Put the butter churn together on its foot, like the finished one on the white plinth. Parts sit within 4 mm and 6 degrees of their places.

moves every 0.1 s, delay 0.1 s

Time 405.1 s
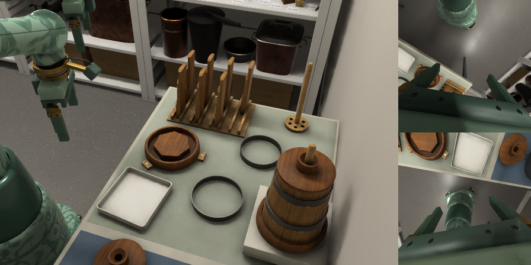C544 R427644412501600501508501400110e403556350 L420636488500600500493500600110e351602496

hold
L501499499500501499500
L505496497500504498500
L512491494500509495500e507499510
L518486489500515492500e512497519
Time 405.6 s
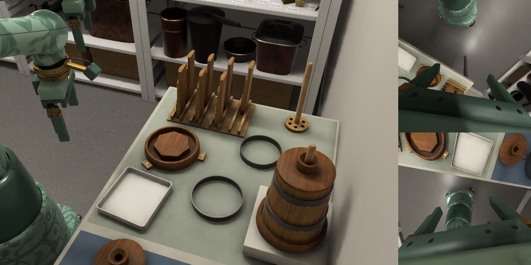C544 R427644412501600501508501400110e403557351 L422635486504600500499500600110e352601497

L522482484500522490500e516495526
L522480479501528488500e519492532
L517482476502532488500e521489538
R499499500 L509488477503536490500e522485543
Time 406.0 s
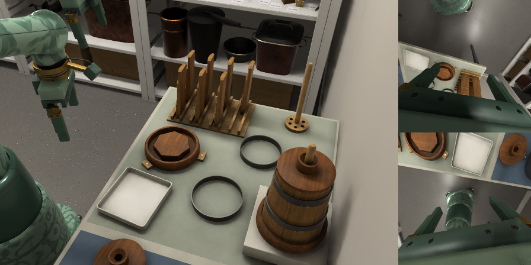C544 R427644412501600501508501400110e403556351 L431627478519598498536495593110e360598510

L499496481504537494500e521481545
L489505489505538497500e520477547
L479514498506537501500e517473549
L471521510506534505500e513470549
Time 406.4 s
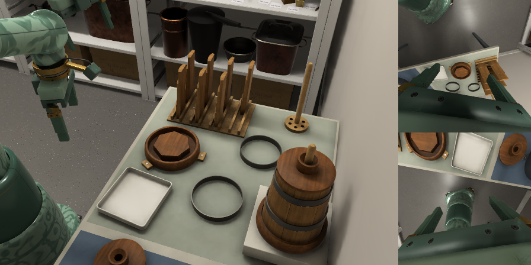C544 R427644412501600501508501400110e403556350 L427629473522597494578486561110e368589529

L466525521506530508500e509468546
L463526529505525510500e505469542
L462524534505520511500e501470537
L464520535504515511500e499473532
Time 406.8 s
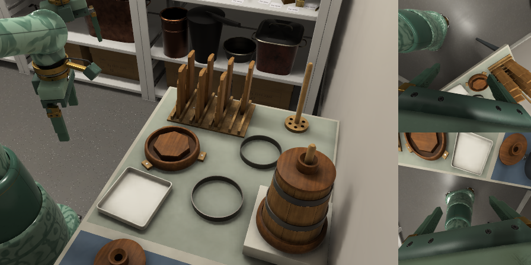C544 R427644412501600501508501400110e403556350 L413640484508600497596493527110e370577546

L468516532502511510500e497477526
L475511525501507508500e497482519
L484506517501504505500e498488511
L491503508500502503500
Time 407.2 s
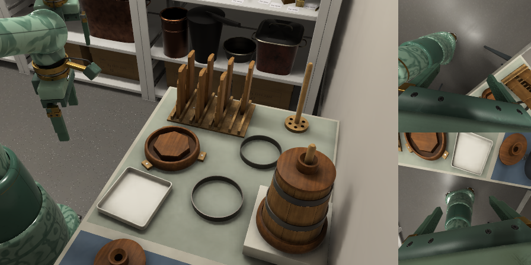C544 R427644412501600501508501400110e403556350 L402645494497600499599503515110e369569555

hold
hold
hold
hold
B503502497
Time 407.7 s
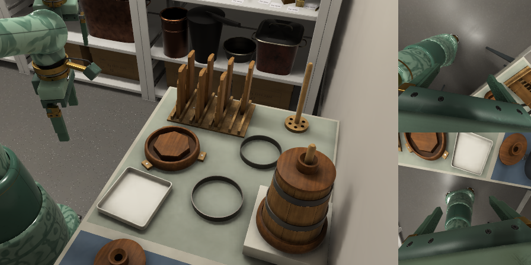C544 R427644412501600501508501400110e403556350 L401645495496600499599504515110e368569555

B506503494
L501500501 B509505490
B512507487
B516508484
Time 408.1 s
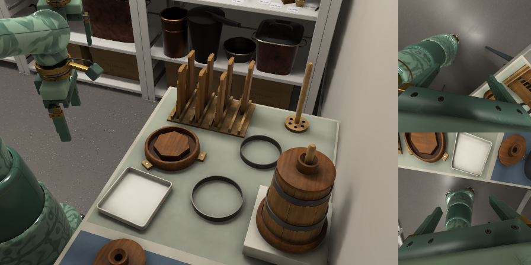C544 R429644411501600501505501400110e404556351 L406645495496600499599504512110e375569557

B519509481
B521511478
B523512476
B525513474
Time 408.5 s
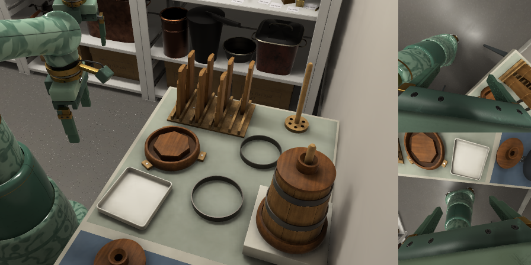C544 R436644410501600501499501400110e407556351 L418645495496600499600504506110e390569558

B527514472
B529515470
B530516469
B531516468
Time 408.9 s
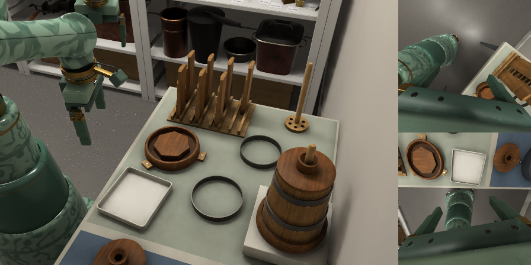C544 R444644408501600501491501400110e410556352 L433645494496600500600504497110e411569559

B532516468
B532516467
B532517467
B532516467
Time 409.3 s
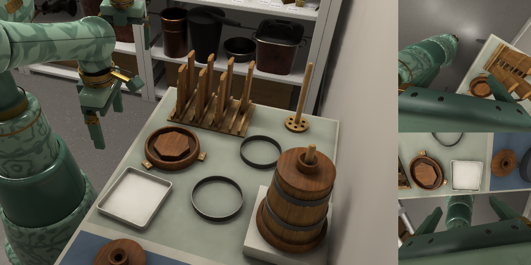C544 R453644404501600500481501402110e414556352 L451645492496600500599504488110e435569559

B531516469
B529515470
B528515471
B526513472
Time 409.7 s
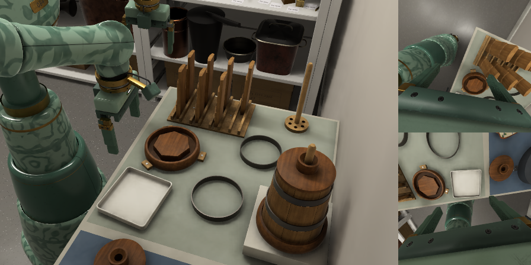C544 R461644401501600500472501404110e418556352 L467645488496600500598504479110e457569556

B524512475
B522511478
B519510480
B516509483
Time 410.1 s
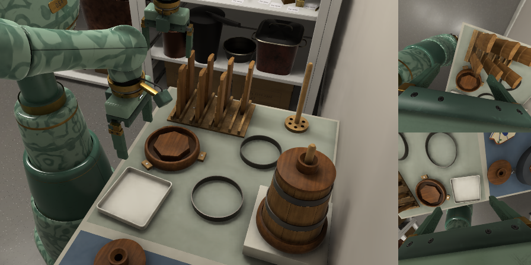C544 R468644397501600500466501406110e421556351 L479645483496600501596505472110e474569552

B514508486
B511506489
B507504492
B504502496
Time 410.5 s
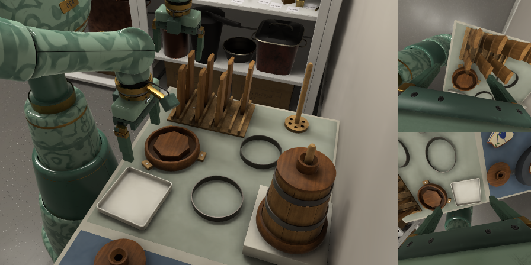C544 R471644395501600500463500407110e422556351 L485645481495600501595505469110e482569550

hold
hold
hold
hold
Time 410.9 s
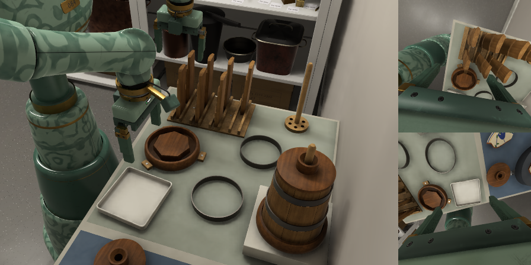C544 R470644395501600500463501407110e422556351 L485645481496600501595504469110e482569550

hold
R492498494 L502506500500500500460
R482497487 L503513499500501500460
R472495479 L503515498500501500460
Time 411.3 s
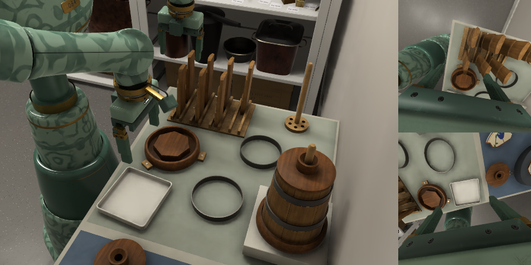C544 R467643393501600500463500407110e419555348 L486648481495600501595505468070e482570549

R464494473 L503512499501501500468
R460493470 L501507499
R458494469500500501500
R459493470
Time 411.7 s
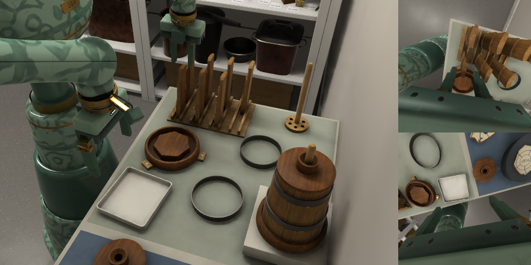C544 R452640380501600500463501407110e404550338 L487651480495600502594505468038e482572547

R463494473
R471495479
R480497485
R490498492
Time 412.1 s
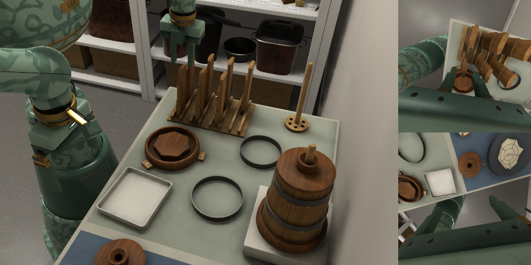C544 R439638371501600500463500407110e390546333 L487651480495600502595505468038e482572547

hold
hold
hold
hold
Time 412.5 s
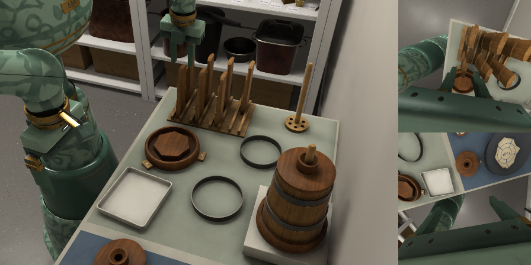C544 R438638370500600500463500407110e389545333 L487651480495600502595505468038e482572547

L499507500
L498515499
L498520499
L499521500499500499500
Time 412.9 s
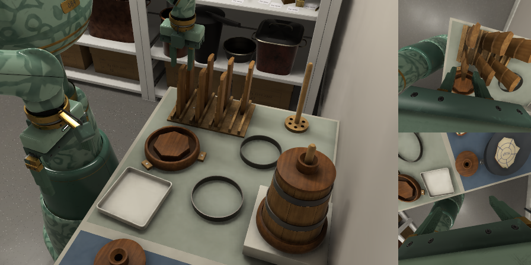C544 R438638370500600500463500407110e389545333 L486657480495600502594505468038e480574546

L499519501
L499515500
L499509500
L499503500
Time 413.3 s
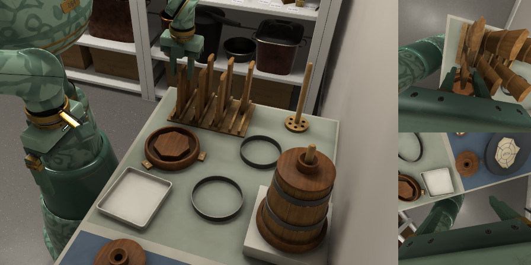C544 R438638370500600500463500407110e389545333 L486663480496600501595504468038e478577544

hold
hold
L500499500500500500462
hold
hold
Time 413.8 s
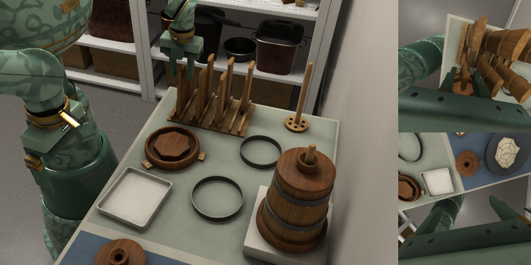C544 R438638370500600500463500407110e389545333 L486663480496600501595504468020e478577544

hold
L500499500
L500492500
L499484499
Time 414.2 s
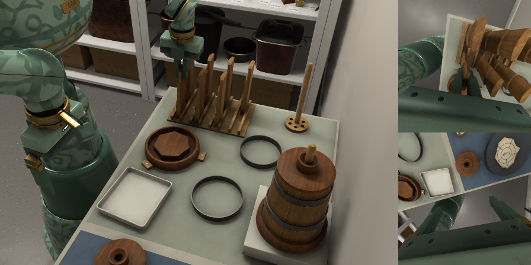C544 R438638370500600500463500407110e389545333 L486662480496600501595504468011e479576545

L496480493
L491480484
L485486472
L480493462
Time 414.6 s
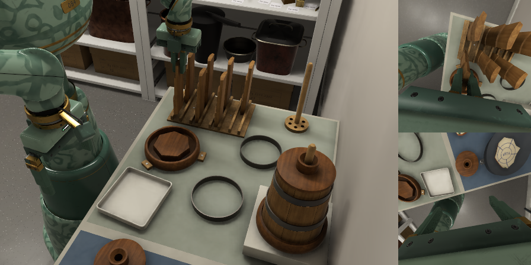C544 R438638370500600500463500407110e389545333 L483655474496600501595504468011e481575542

L476498457
L476499456
L477500457
L479500460
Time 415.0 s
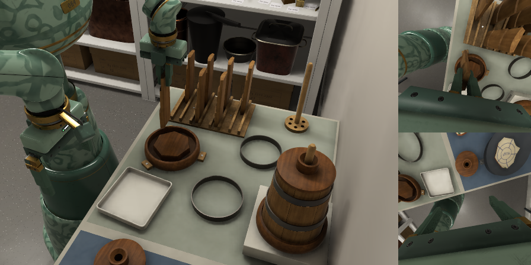C544 R438638370500600500463500407110e389545333 L473654456496600502595504468011e480581525

L483500467
L488499477
L493499489
L497499497
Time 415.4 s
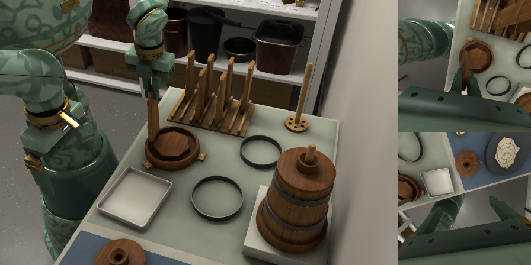C544 R438638370500600500463500407110e389545333 L468654445496600501595504468011e478583515

L500500500500499500500
hold
L500499500
hold
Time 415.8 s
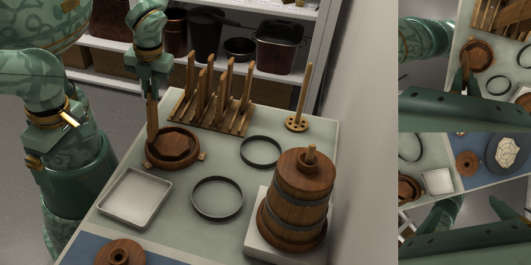C544 R438638370500600500463500407110e389545333 L468655445496600501595504469011e478583515

hold
hold
L500506500
L500512499
L499514499
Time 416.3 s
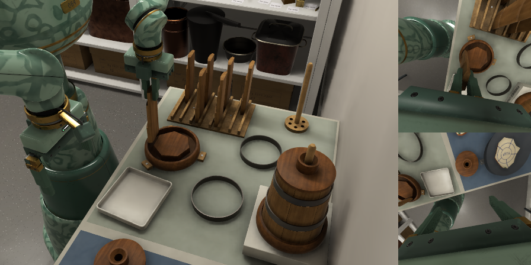C544 R438638370500600500463500407110e389545333 L468656445496600501595504469011e477584514

L499512500500501500500
L499511501
L499510501
L500506501
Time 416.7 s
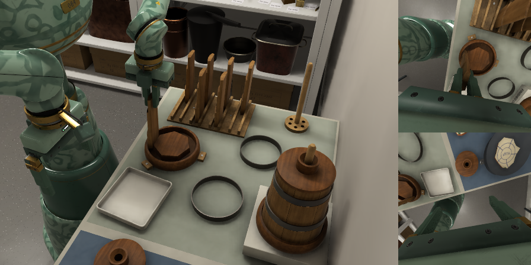C544 R438638370500600500463500407110e389545333 L467662445496600502595504468011e475585513

L500502500
hold
hold
L500502501500500500527
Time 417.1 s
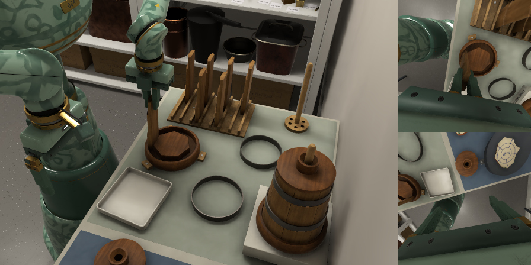C544 R438638370500600500463500407110e389545333 L467662445496600502595504468011e475585513

hold
hold
hold
hold
hold
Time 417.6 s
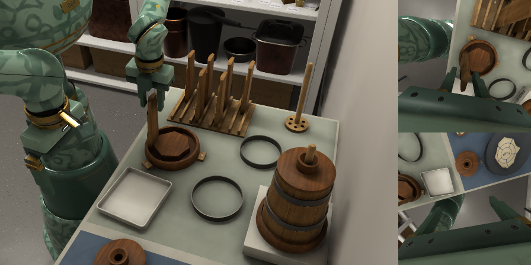C544 R438638370500600500463500407110e389545333 L468663445496600502595504468038e475585513

L500490500
L501472499
L505463502
L510469508
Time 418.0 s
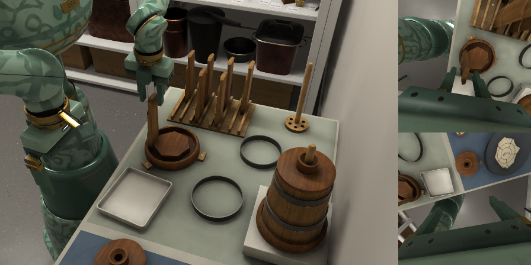C544 R438638370500600500463500407110e389545333 L468654445496600501595504468038e478582515

L520480518
L531490529
L538498536
L541502539
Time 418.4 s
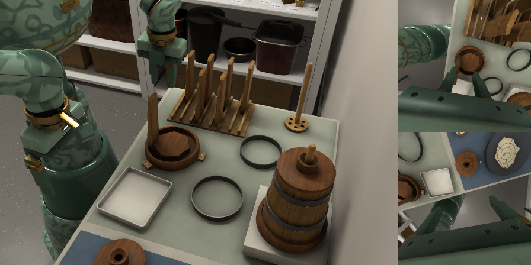C544 R438638370500600500463500407110e389545333 L480649456496600501595504468038e483577526

L540504538
L540505537
L535505533
L528504526
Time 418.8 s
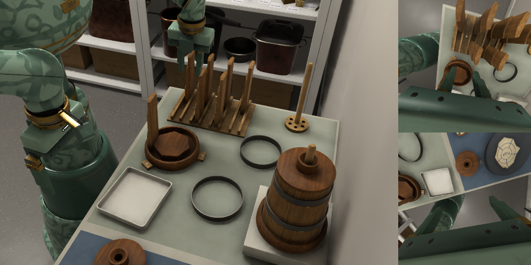C544 R438638370500600500463500407110e389545333 L496651471496600502595505468038e484573538

L516503516
L507501506
L501500501
hold
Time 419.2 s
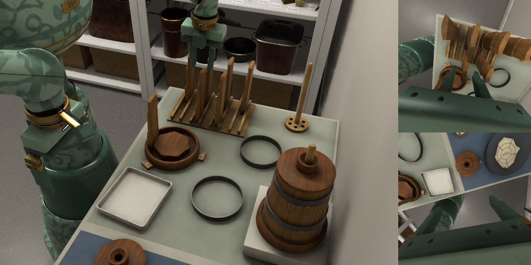C544 R438638370500600500463500407110e389545333 L501651475496600502595505468038e484572540

hold
hold
L500500500499500500500
hold
L500504501500501500500
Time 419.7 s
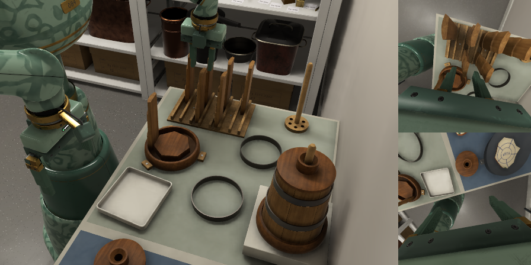C544 R438638370500600500463500407110e389545333 L501652475496600501595504468038e484572540

L500511501500502500500
L499517501
L499520500
L499520500
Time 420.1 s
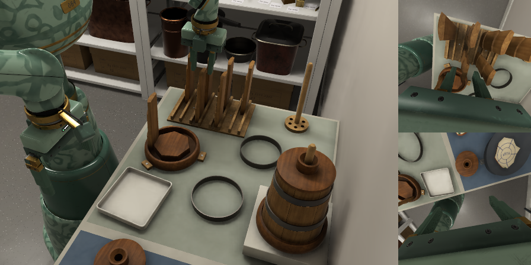C544 R438638370500600500463500407110e389545333 L501657475496600501594505466038e482575539

L499518500
L499512501
hold
hold
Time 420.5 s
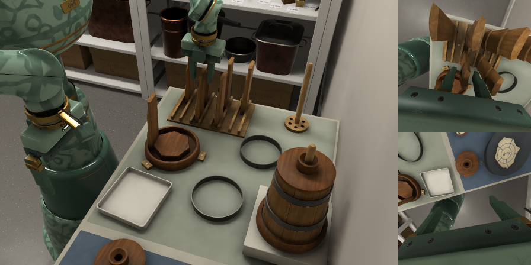C544 R438638370500600500463500407110e389545333 L500663475496600501594504466038e481577537

L500500500
hold
hold
L499500500500500500462
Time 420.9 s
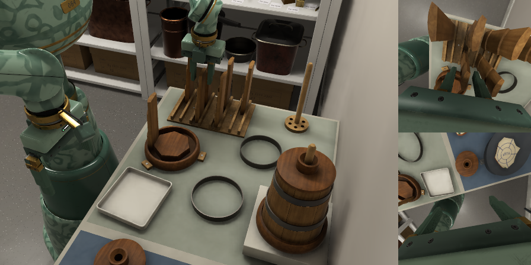C544 R438638370500600500463500407110e389545333 L500663475496600501594504466038e481577537

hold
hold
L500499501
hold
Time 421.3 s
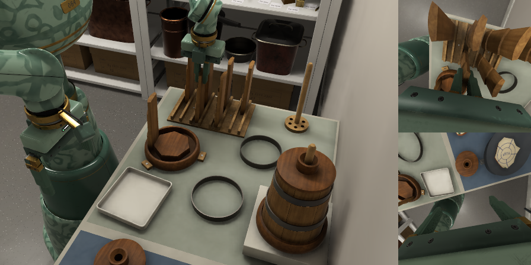C544 R438638370500600500463500407110e389545333 L500663475496600501594504466011e481577537

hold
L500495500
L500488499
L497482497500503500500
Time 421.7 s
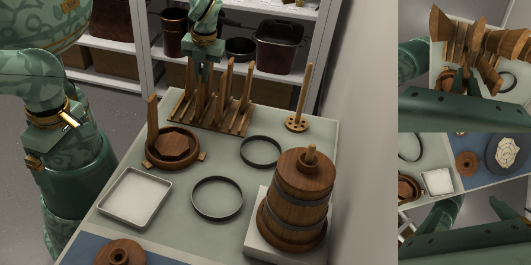C544 R438638370500600500463500407110e389545333 L500661475496600501594504466011e481576538

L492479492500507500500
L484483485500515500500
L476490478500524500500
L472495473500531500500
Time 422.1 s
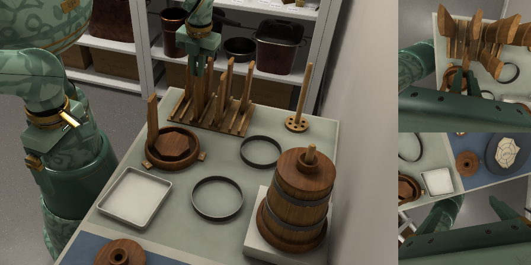C544 R439638371500600500463500407110e389545333 L496655471498600503586503450013e483575536

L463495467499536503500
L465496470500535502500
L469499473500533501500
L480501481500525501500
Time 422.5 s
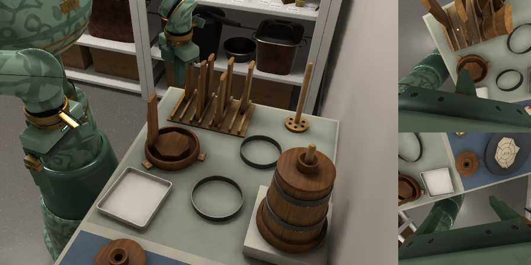C544 R438638370500600500463500407110e389545333 L482654458498600504553504415000e483577526

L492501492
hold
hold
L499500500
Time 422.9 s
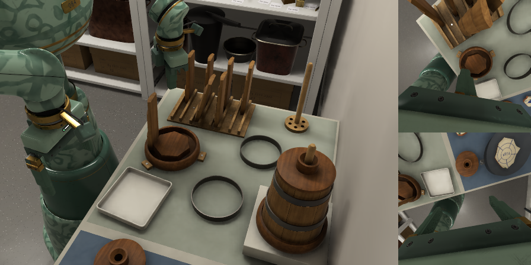C544 R438638370500600500463500407110e389545333 L480654456497600504544505410000e483578524

hold
hold
L508500501504493497521
L517499502509485495500
